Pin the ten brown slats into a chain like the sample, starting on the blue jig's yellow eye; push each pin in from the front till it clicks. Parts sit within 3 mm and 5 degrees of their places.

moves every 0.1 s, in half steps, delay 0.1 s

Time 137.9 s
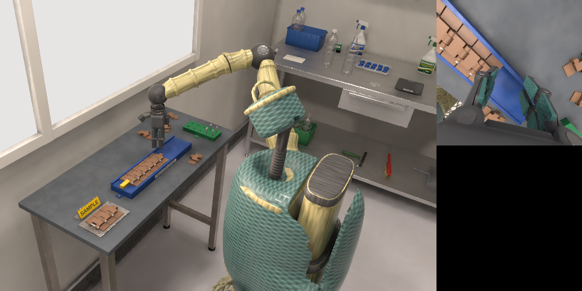C534 R450757636502600500490501599056e558662672

R447500599502440502500
R445500599502440502500
R448502596502442502500
R453508586502446502500
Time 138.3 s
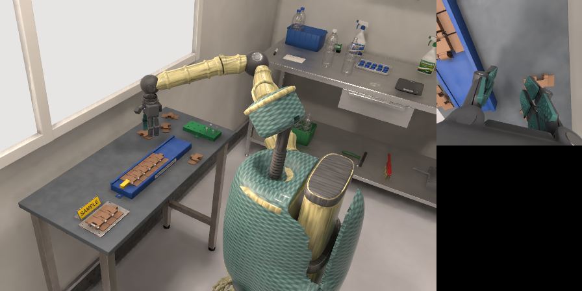C534 R438757658501600500447501585056e554674680

R459516575502456502500
R467526558500466502500
R476530541500474502500
R484526524502484502500
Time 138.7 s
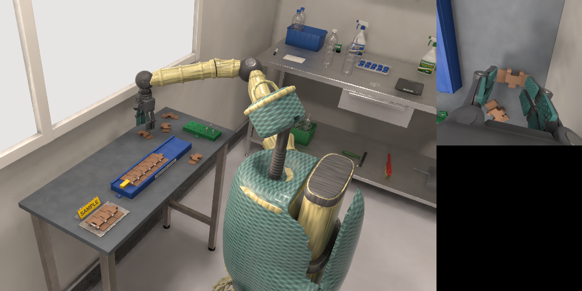C534 R430762674501600499423501564056e549683683

R490516513502490502500
R495506503
hold
hold
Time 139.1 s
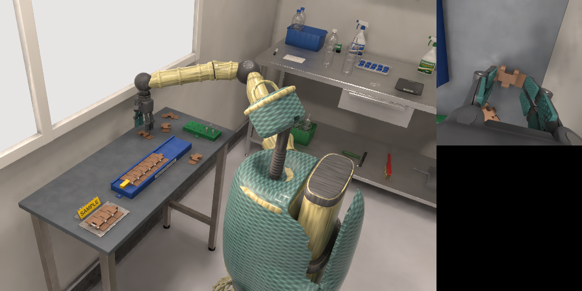C534 R429765677500600499419500559056e547686684

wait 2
R500500500
R502504500
R502512498
R502524498
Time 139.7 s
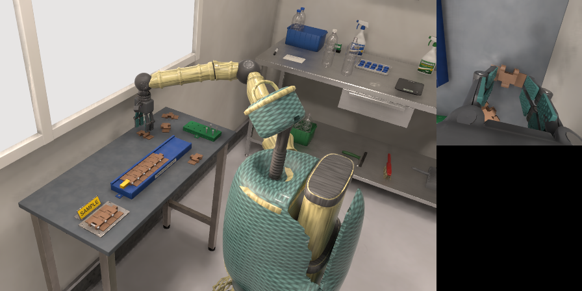C534 R429766677500600500419500559056e547686684

R504532499
R506532499
R504522499
R502512498500500498476
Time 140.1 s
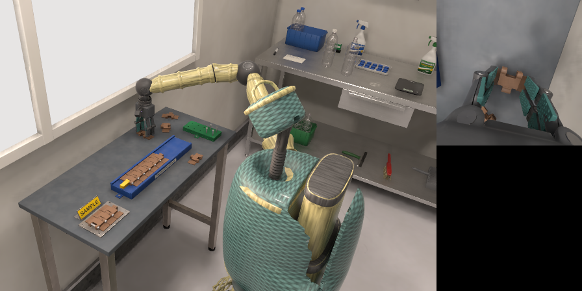C534 R430772677500600500419500559056e547688686

R500504498
hold
hold
R500490500
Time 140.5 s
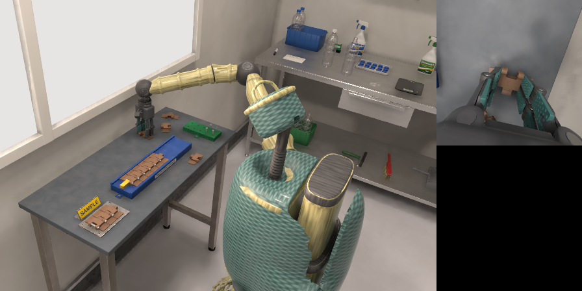C534 R430773677501600500419501559041e547689686

R500474498
R501454496
R505438493
R515438480
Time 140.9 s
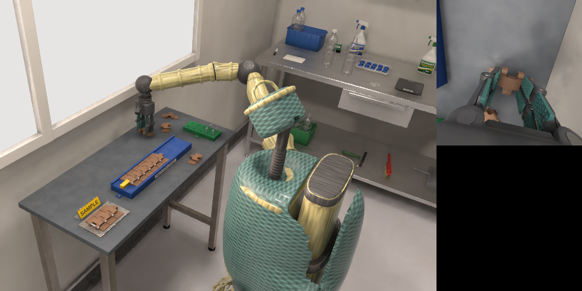C534 R430766676500600500419501559041e548687685

R526452461500496500500
R541470439500494500500e535470495
R554484419500494500500
R564494408500492500500
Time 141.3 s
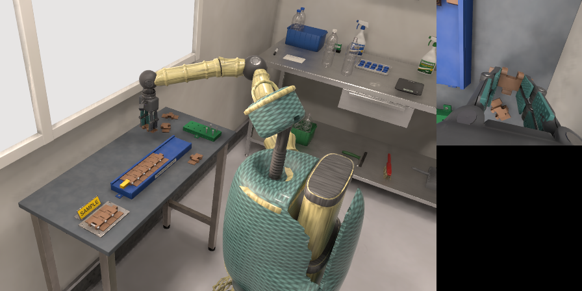C534 R437757666500600500418500557041e554681684

R569500403500492498500
R566502405498492498500
R564502406498492498500
R558508418498492498500
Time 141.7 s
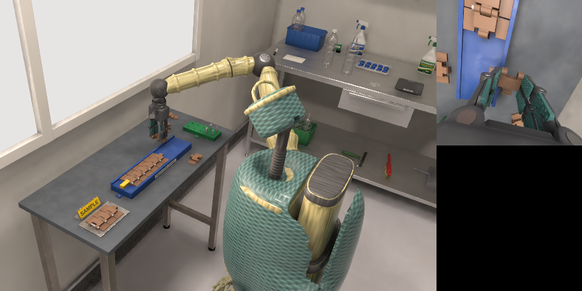C534 R450757648500600501415499552041e562676683

R546518432498494500500
R531524452498496500500
R520522471
R510514483
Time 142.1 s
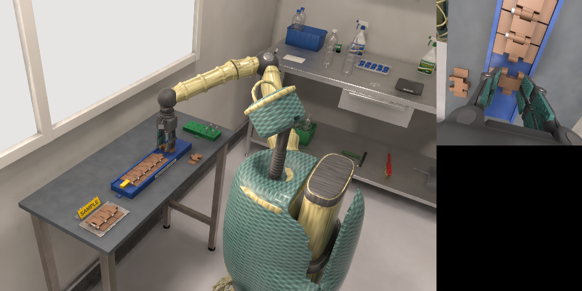C534 R461761632500600501412500548041e566674683

hold
hold
hold
R500506500
R500514502500498500500
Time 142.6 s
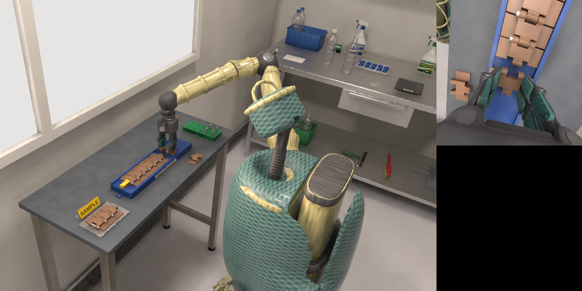C534 R462762631500600500412500548041e566675683

R497514504
R493508503
R494508499
R497510495
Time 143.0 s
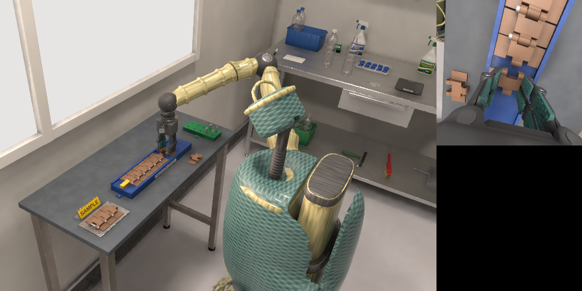C534 R461764632500600500412500547041e565676684

R497506495
R495504491
R494504487
R494504487
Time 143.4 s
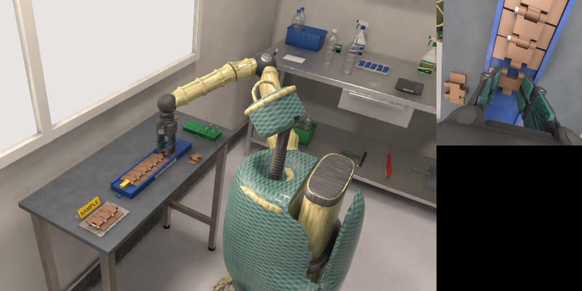C534 R460765631500600500412500547041e564676683

R495504491
hold
hold
R497504493
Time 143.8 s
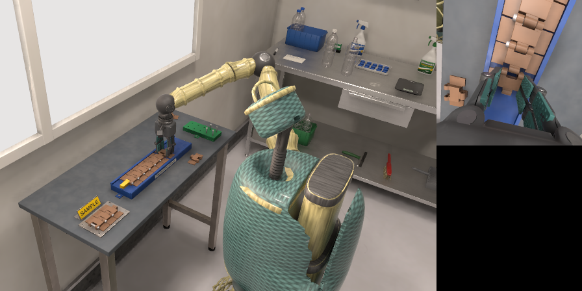C534 R459765629500600500412500547041e562675683

R494502487
R494502489
R497502493500500500512
hold
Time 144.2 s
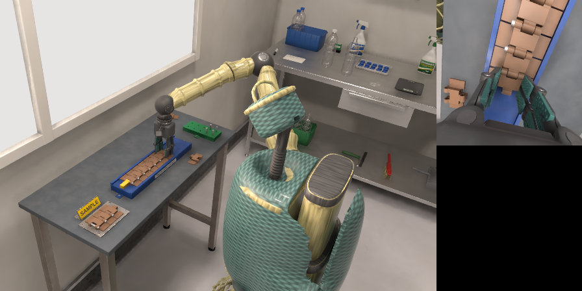C534 R459765627500600500412500547041e561675682

hold
hold
R500496500
R500482500
R502464500502502500500
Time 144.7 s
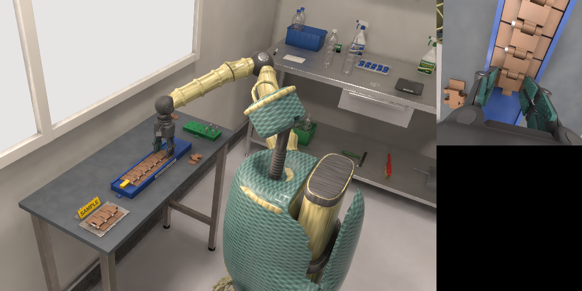C534 R459766627500600500412500547054e560675682

R509452509507506497500
R519454523513512492490
R532468543522522485500
R544484557529532478500
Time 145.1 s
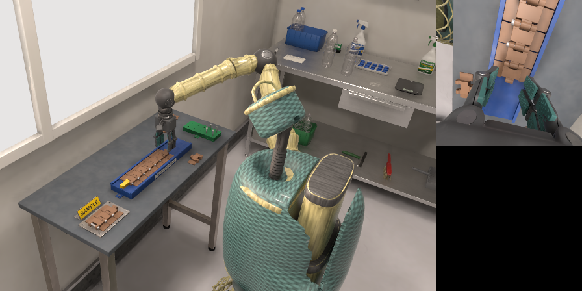C534 R461757630503600505414500552047e563670679

R553492568532536472500
R554496571533536470500
R556498573531538466500
R558498571529538464500
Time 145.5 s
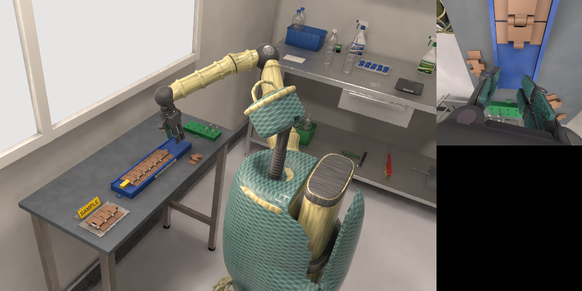C534 R472754644525594523430500572044e563662673

R556498571528538462500
R556498571526538459500e457460449
R556498571522538457500e439438416
R555494567518538458500e425438404
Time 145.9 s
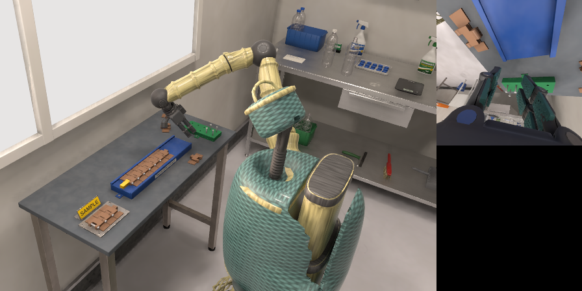C534 R485754660557577529454501589044e557655666

R555494567514538458500e411456404
R555496569512536457500e397478412
R549498564510532459500e399498427
R541496550507526467500e419514458
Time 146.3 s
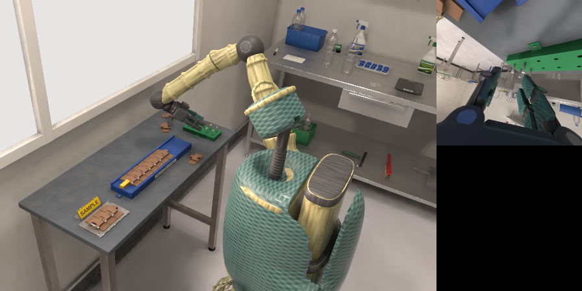C534 R497753675584552515482501598044e539646647

R527496534503518476500e448518482
R517498523502512484500e463514489
R509500509e479508491
R502500500500500498500e493502495
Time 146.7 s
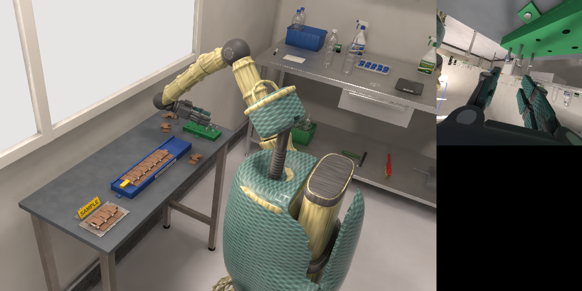C534 R504752684594534502498500600044e527649641

hold
hold
R500518498500500500478
R500534498
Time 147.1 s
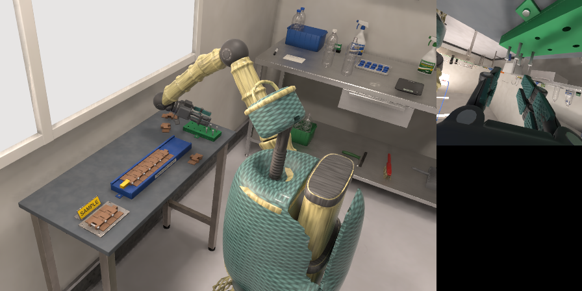C534 R504752684594533502498500600044e526649640

R500536500
R500528500
R500518498
R500510498500500500478
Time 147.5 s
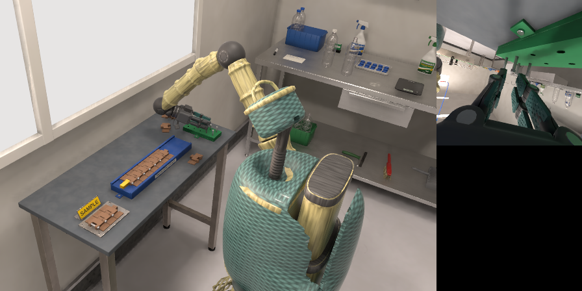C534 R504758684594533502498500600022e523652642

hold
hold
hold
R500496500
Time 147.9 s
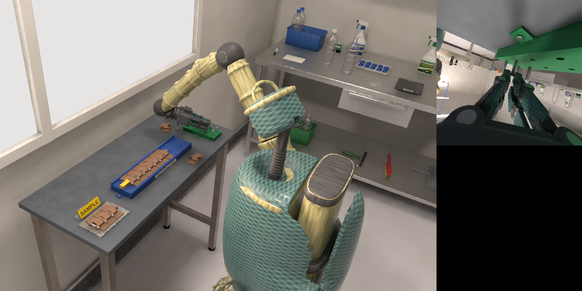C534 R504760684594533502498500600008e522653643

R500476500
R500454498500500502500
R498440488501502506500
R494442475500504512500
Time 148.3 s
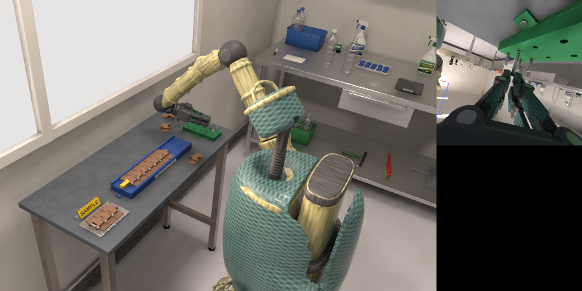C534 R504755684594534502498501600008e525650641

R485466451500508528500
R476492428500514542500
R472506411503518551500e572452478
R469514405504522557500e583452484
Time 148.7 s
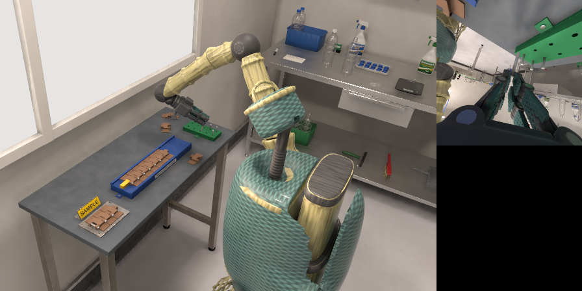C534 R500748671583556495505500600008e536641637

R467516404506522557500e610470522
R467516406508520558500e635494560
R469516409508520558500e637512574
R469514405510522558500e629522573
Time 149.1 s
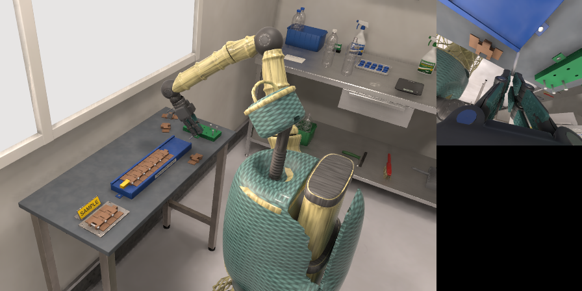C534 R494752653556582491518499598008e558634640

R467514404512522556500e608528564
R467514406514520555500e587532555
R468516413517518553500e560528543
R470518417517518549500e536520529
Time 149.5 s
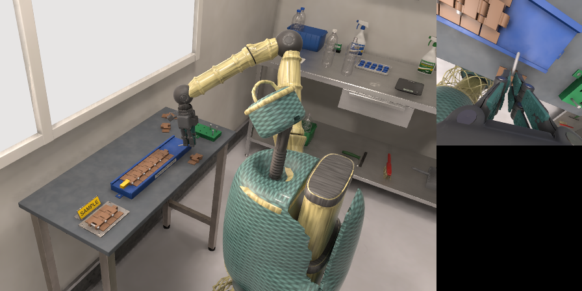C534 R486755630512599497535499594008e581639653

R470522427514516542500e508512515
R472530441513512534500e485506504
R476536456512510528500e470502500
R481536467509508522500e464500497
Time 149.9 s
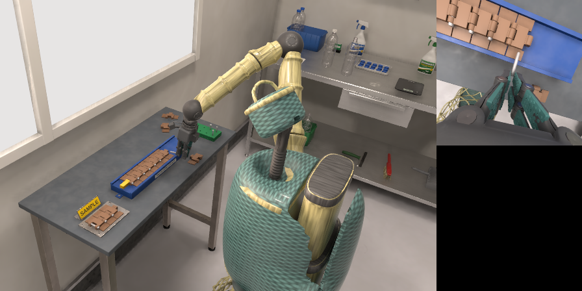C534 R480760617485599508544499590008e583641655

R485526478506504515500e470502500
R492518485503502508500e479506505
R497508492e489504505
R498502498500500502500e498502502
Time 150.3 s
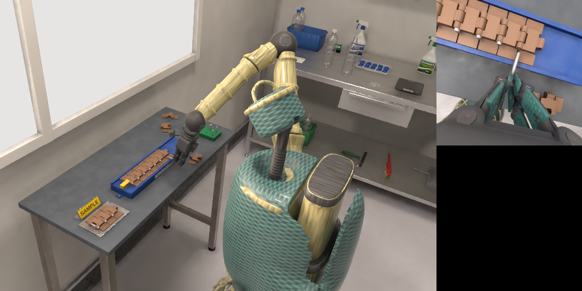C534 R477766611474596514548500588008e576641655

Re500502502
hold
hold
R498502500
R493502503
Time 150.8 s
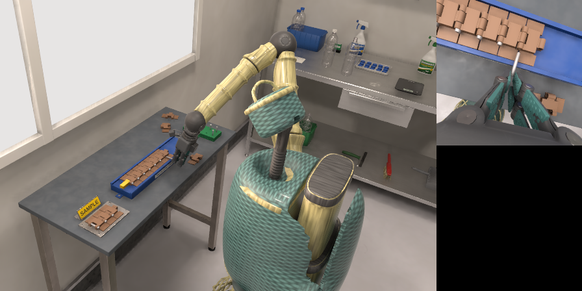C534 R477766611473595514548501588008e576642655

R491502505
R492500503
R492500503
R489500505
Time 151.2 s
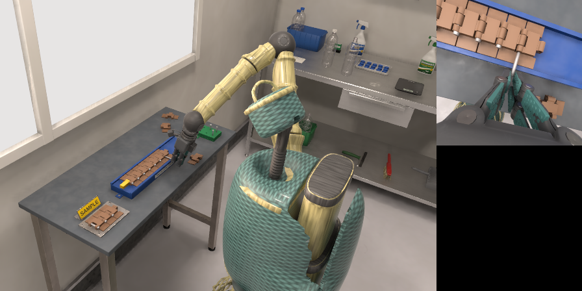C534 R475766612473595514548501588008e574642656

hold
hold
hold
hold
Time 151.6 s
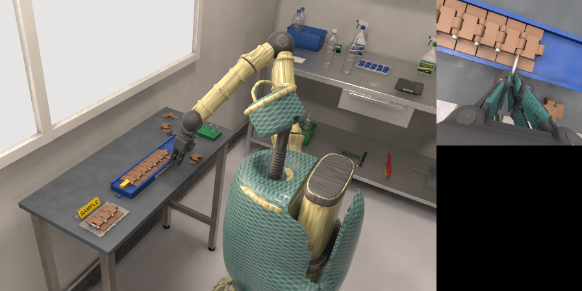C534 R474766613473595514548501588008e574642656

hold
R492498503
R485498506
R481500507
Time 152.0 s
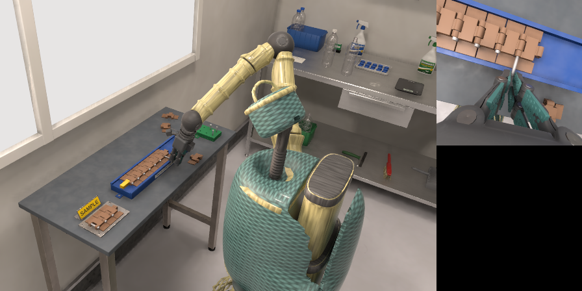C534 R473766613473595514548501588008e573642656

R483500506
R487500504
R492500503502500500510
hold
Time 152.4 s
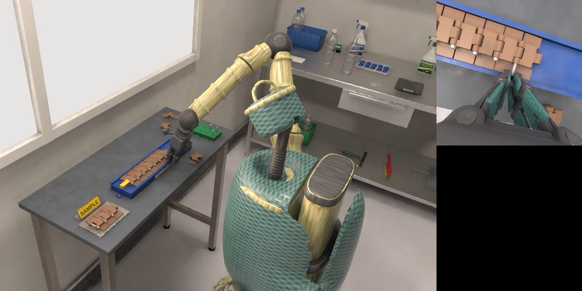C534 R470766614474596514548501588008e571643656

R498500500
hold
R500500500498500498500
R505498497492500487500
